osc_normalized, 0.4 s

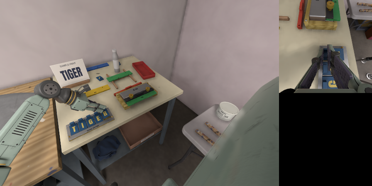R 671 -155 51, -13 -64 -76, -99 12 6, 9. Camera 221 -54 516, 58 -48 -66, -64 -77 0

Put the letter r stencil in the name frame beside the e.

[0.012, 0.004, -0.047, 0.000, 0.000, 0.000, 1.00]
